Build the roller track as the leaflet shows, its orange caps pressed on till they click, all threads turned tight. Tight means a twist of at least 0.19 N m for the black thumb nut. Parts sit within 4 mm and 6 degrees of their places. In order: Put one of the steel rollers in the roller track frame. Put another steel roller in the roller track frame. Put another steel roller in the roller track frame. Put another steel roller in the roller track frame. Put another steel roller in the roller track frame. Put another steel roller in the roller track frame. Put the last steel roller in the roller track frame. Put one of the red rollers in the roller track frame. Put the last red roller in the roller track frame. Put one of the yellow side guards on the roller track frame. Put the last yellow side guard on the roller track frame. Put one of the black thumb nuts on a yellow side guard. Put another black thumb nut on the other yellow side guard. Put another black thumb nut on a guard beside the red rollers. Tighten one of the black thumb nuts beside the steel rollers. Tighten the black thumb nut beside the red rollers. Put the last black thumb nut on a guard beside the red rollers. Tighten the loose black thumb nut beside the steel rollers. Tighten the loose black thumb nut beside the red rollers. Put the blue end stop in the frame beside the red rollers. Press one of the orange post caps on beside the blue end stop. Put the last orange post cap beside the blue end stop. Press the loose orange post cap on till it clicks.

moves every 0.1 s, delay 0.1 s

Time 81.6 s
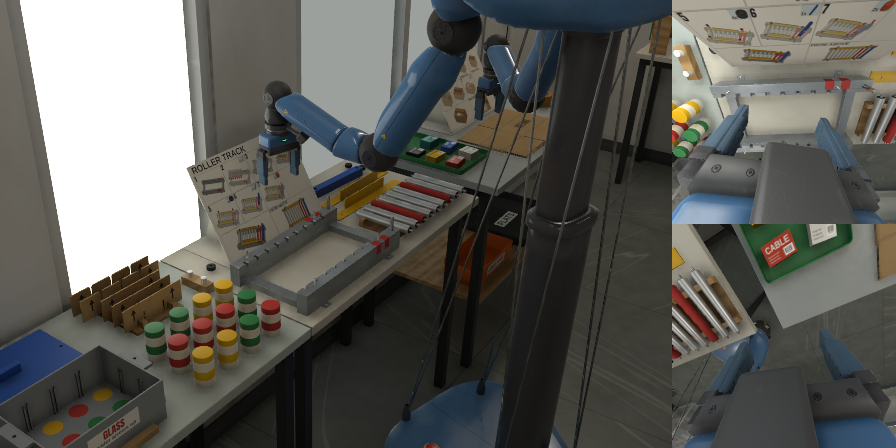C528 R639714843500600500577500564094e646671765 L470714716500600500577500564094e533676671

hold
B500504505
B499513518
B498526535
B496538549
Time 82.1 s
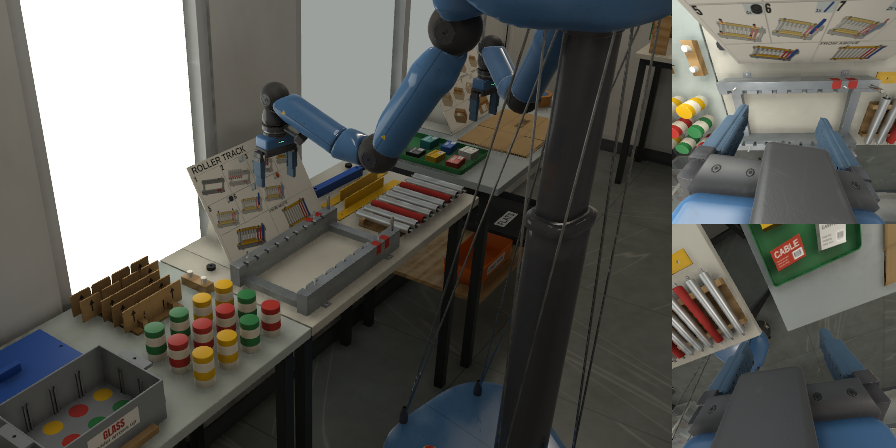C528 R627716842499600500573501568094e637671763 L465713705499600499573501568094e529676662

B495546559
B494549564
B495548563
L503498500 B495543558
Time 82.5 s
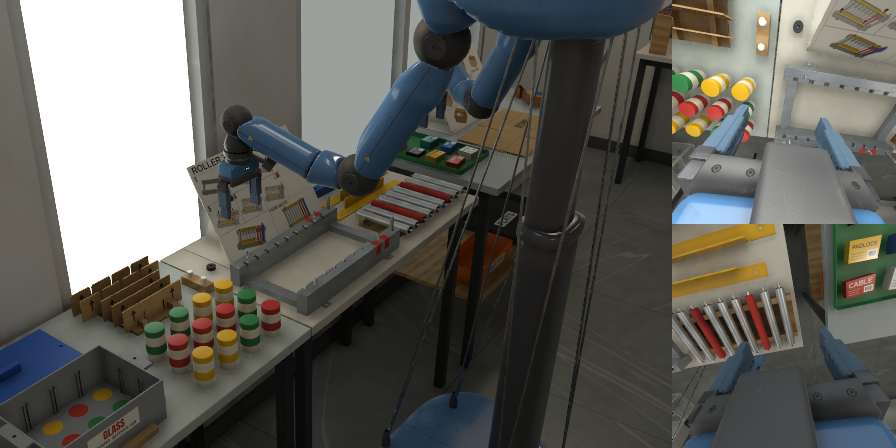C528 R577714821501600500559499581094e604671748 L444715656501600500559500581094e517676629

B496534547
B497523532
B499511516
hold
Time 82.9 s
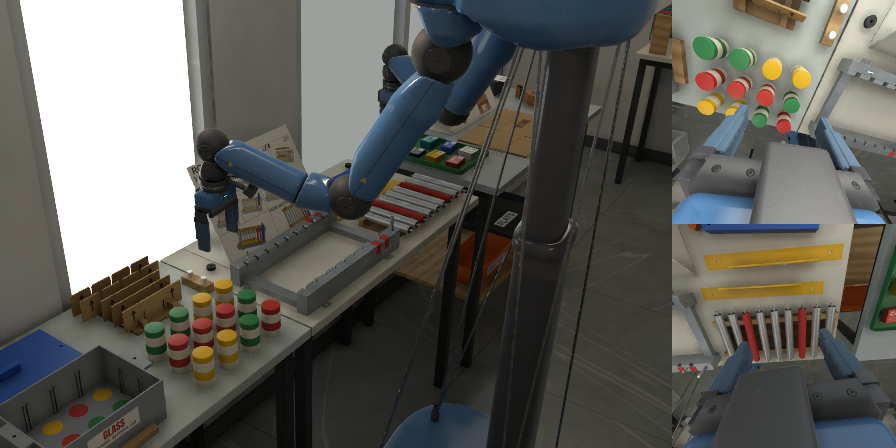C528 R554714807501600501550499587094e587671737 L439714629500600501550499587094e514676609

hold
hold
hold
hold
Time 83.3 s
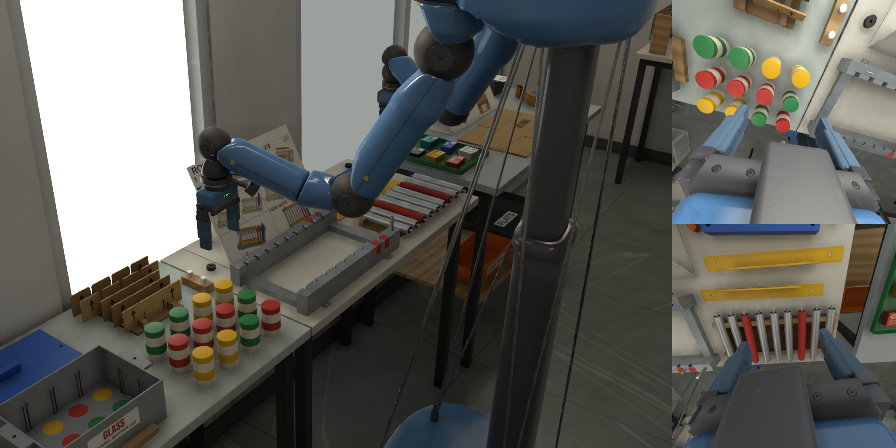C528 R555715810500600500550500587094e588671738 L440714632500600500550500586094e514676610

hold
R500498498
hold
hold
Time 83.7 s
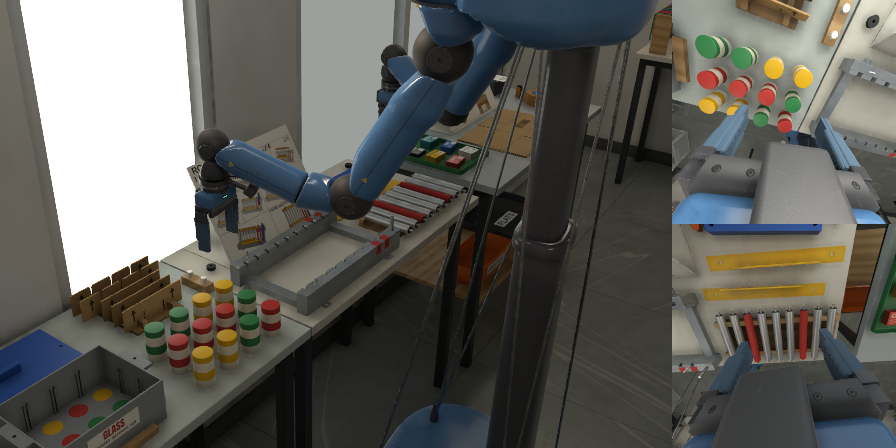C528 R554714808500600500550499587094e588671737 L439714630500600500550500587094e514676610

hold
R500503500e500503500 L500503500e500503500
R500509499e500510500 L500510499e500510500
R500517498e500517500 L500518498e500517500
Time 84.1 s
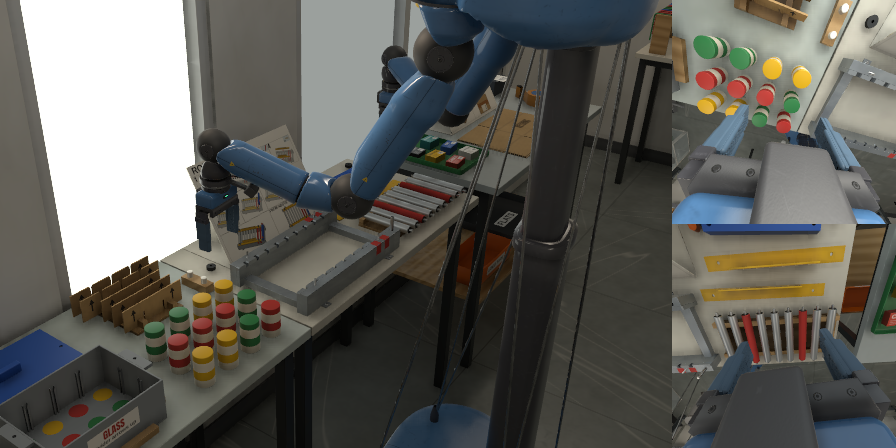C528 R555717809500600500550500587094e588673737 L440716631500600500550500586094e514678610

R500523499e500520499 L500523499e501521500
R500525500e500521499 L500525500e501521500
R500522501e500520500 L500522501e500520500
R500519501e500520500 L500518501e500520500
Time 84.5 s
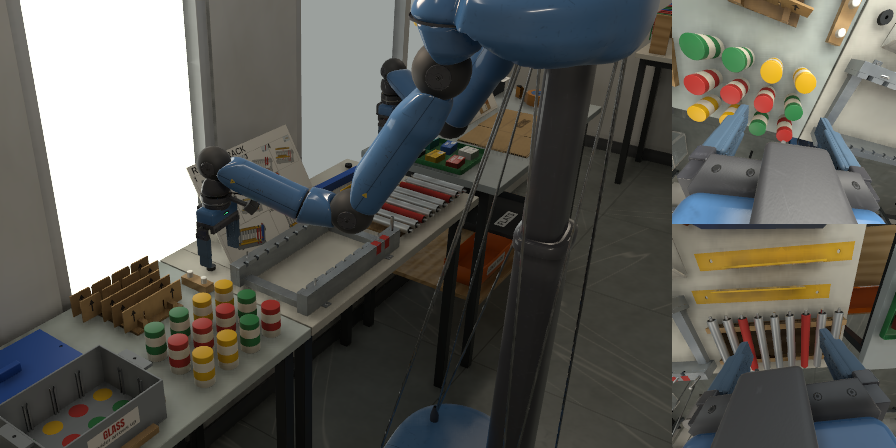C528 R554727808500600500550500587094e588682737 L439727630500600500550500586094e515687610

R500515500e500520501 L500514500e499520500
R500508499e500515501 L500508500e499515500
hold
hold
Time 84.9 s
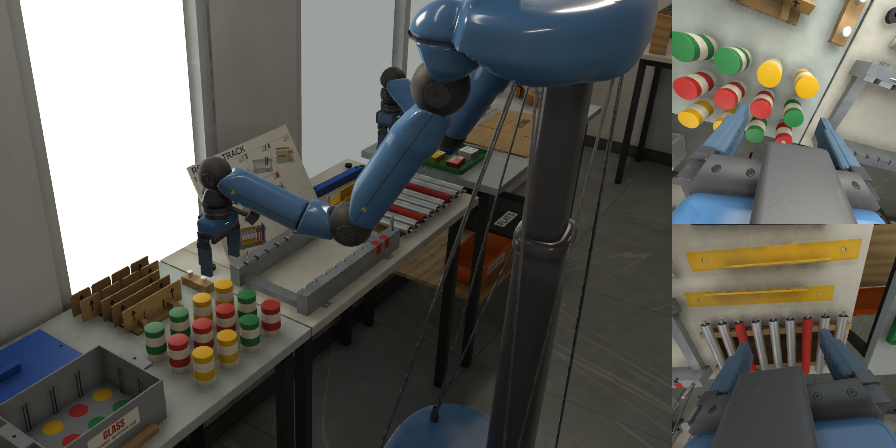C528 R554731808500600500550500587094e588688737 L439731631500600500550500586094e514693610

hold
L501501499
hold
R500503492 L506501494500497501500
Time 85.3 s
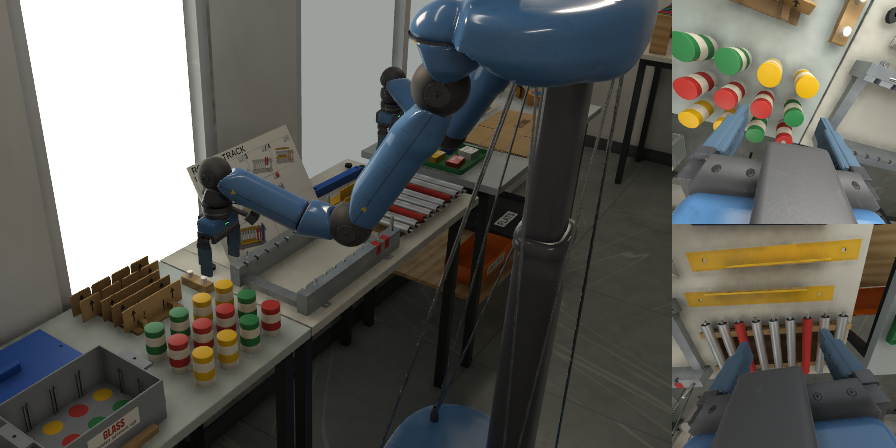C528 R554731808500600500550500587094e588688737 L440731630500600500550500586094e514693610

R500507480500501500460 L516502486501493502500
R500511465500502500460 L526504476501489502500
R500515453500503500460 L535505466502485503500
R500517447500503500460 L540506462502483504500
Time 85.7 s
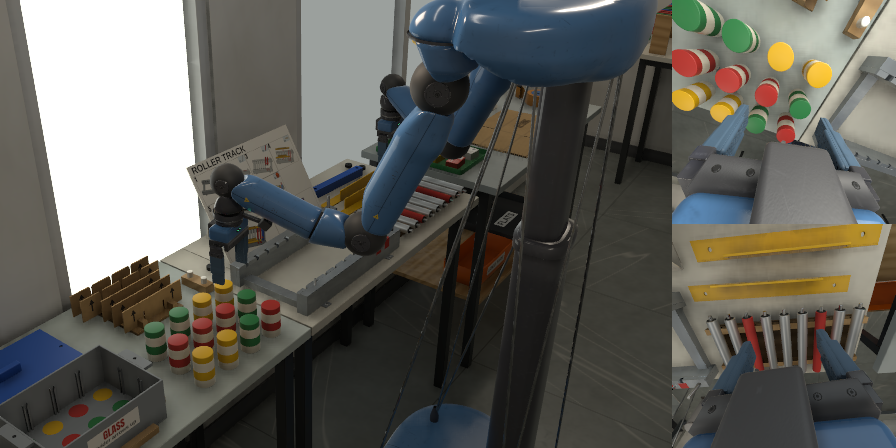C528 R553736794500600500553500585072e591694726 L450733620496600502535500594094e527698604

R500518446500503500461 L541506461501482504500
R499519446499503500500 L541507462500481504500
R499519446499503500500 L541507462500481504500
R499519447500503500500 L540507462500482504500
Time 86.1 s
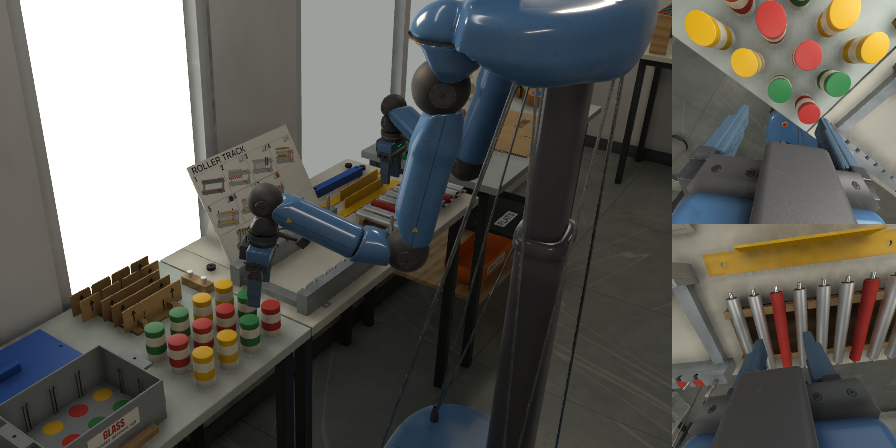C528 R552744770500600500556500583037e598701707 L467736602489599501508499600094e550703599

R499518448500503500500 L539506462499483504500
R500515455499502501500 L534505467499485504500
R500512467499501501500 L525504476499489503500
R499508480499501500500 L514503487499494501500
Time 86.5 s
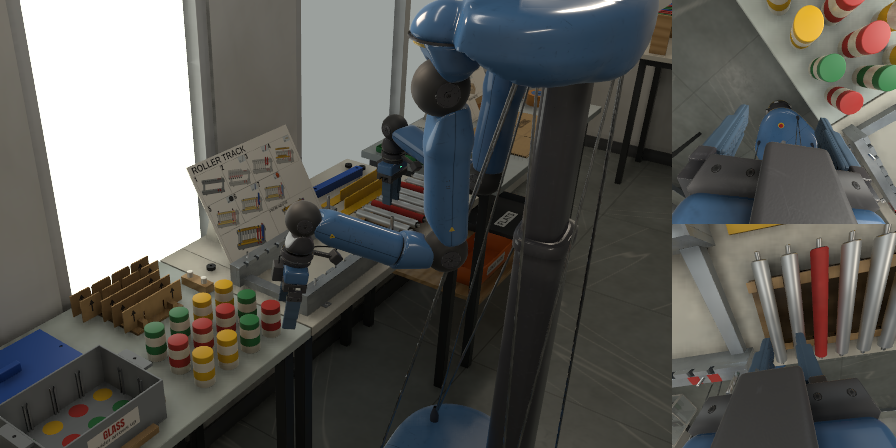C528 R551751751500600500559500581033e607703694 L482738588483599498485499599094e567702601

L504501496
hold
hold
L500500500
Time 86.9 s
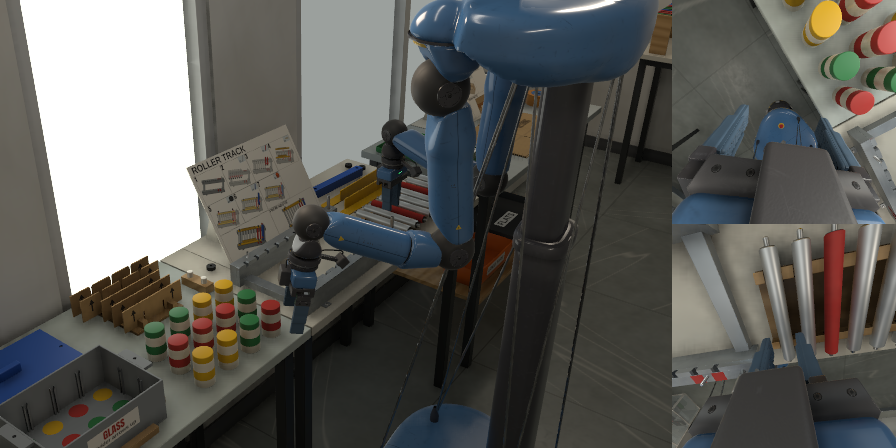C528 R551752749500600500560500580033e608703693 L482738587483599497484500599094e568702601

R501499499
hold
L501499499
L501500499
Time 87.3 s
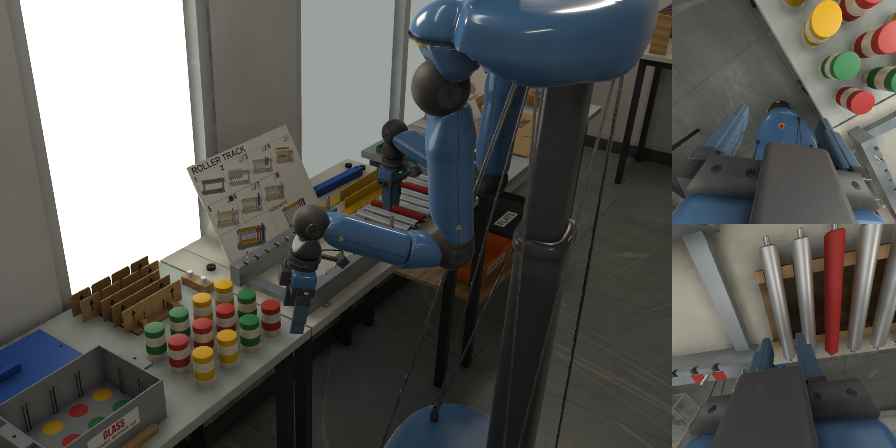C528 R551752749500600500559500580033e608703693 L483738586483599497484500599094e569702601

hold
L500500500
hold
R500502500
R500511500
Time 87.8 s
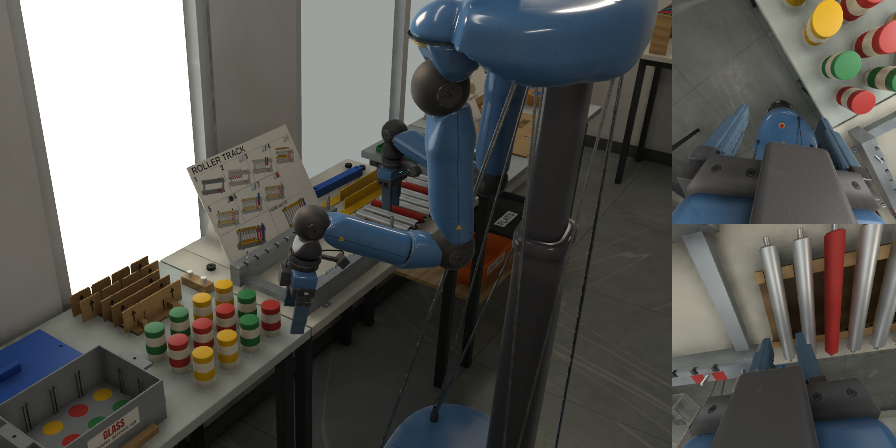C528 R551752749500600500559500580033e608703693 L483738586483599497484500599094e569702601

R501521499500501500500
R501527499
R501528500
R501524500
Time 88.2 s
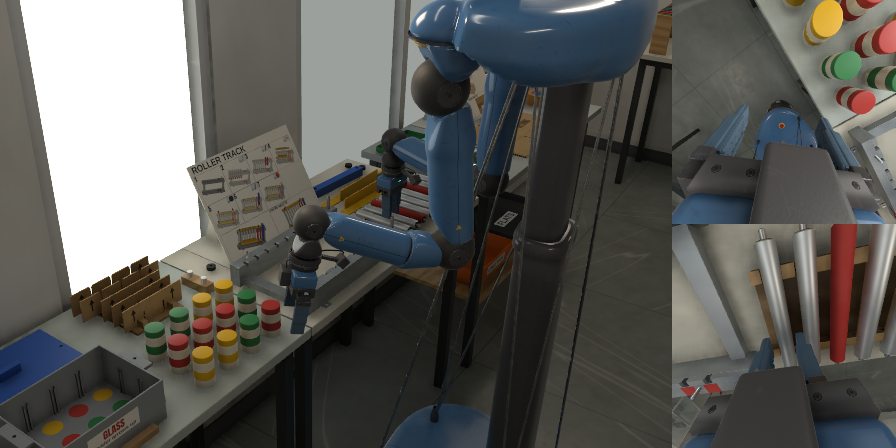C528 R551762749500600500560500580033e608703693 L483738586483599497484500599094e569702601

R500517500
R500509500
hold
hold
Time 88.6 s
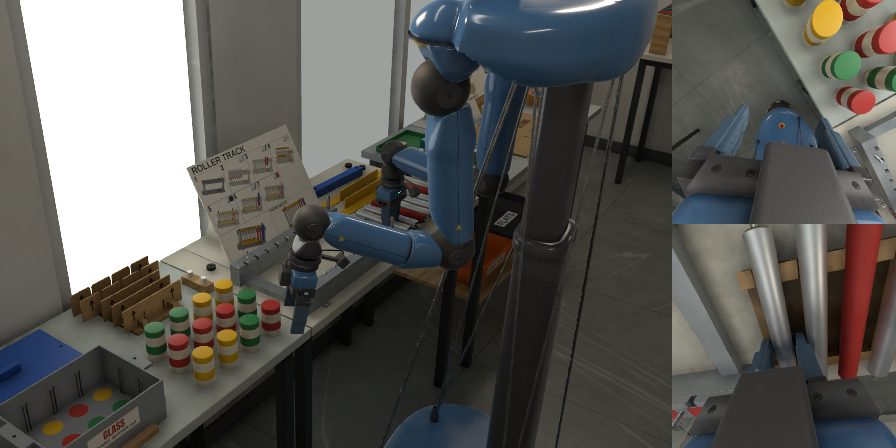C528 R551768749500600500560500580033e608703693 L483738586483599497484500599094e569702601

R500499500501500500467
hold
hold
hold
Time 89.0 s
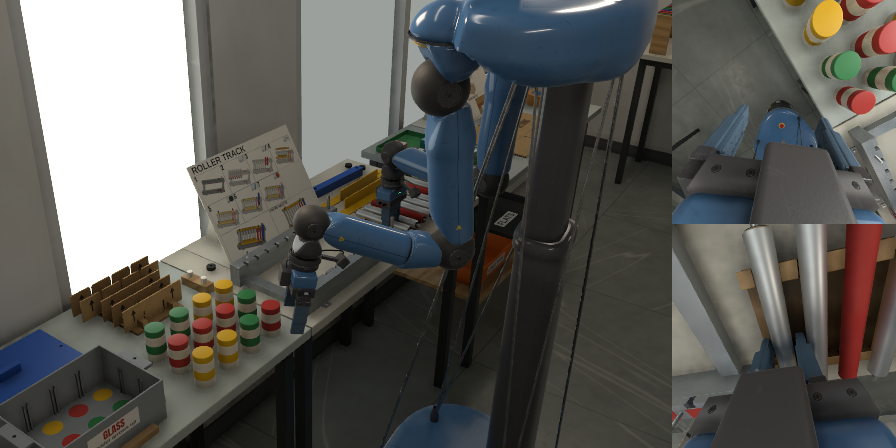C528 R551768748500600500560500580025e608703693 L483738586483599497484500599094e569702601

hold
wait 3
R500485499
R498469497
R492456490
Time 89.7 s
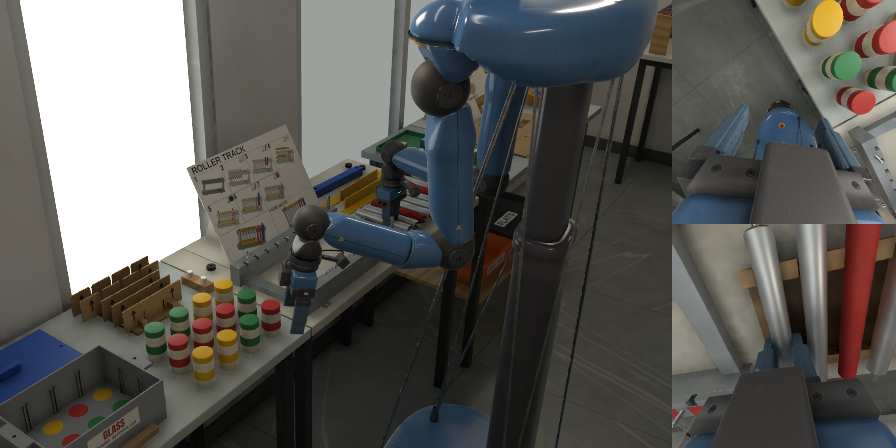C528 R551763748500600501560499580024e609703692 L483738586483599497484500599094e569702601

R486450482
R477457471
R469470461499500500500
R464485455
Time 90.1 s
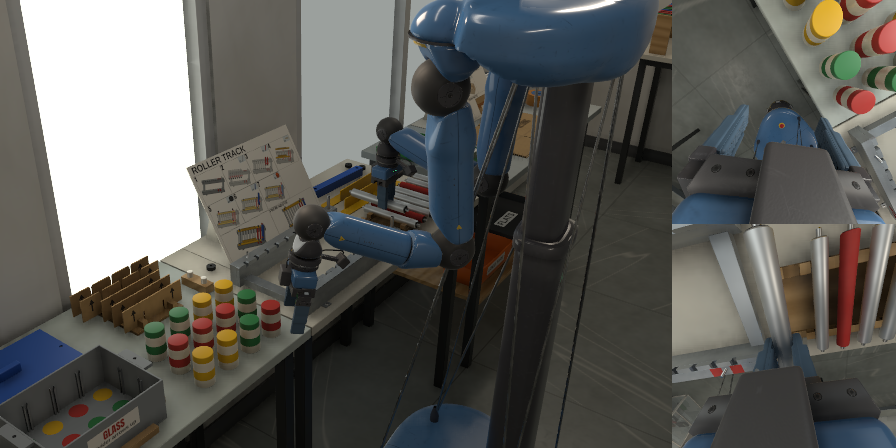C528 R543745739500600501560499580024e606703694 L483738586483599497484500599094e569702601

R462497452
R461503451
R461504452
R461505452
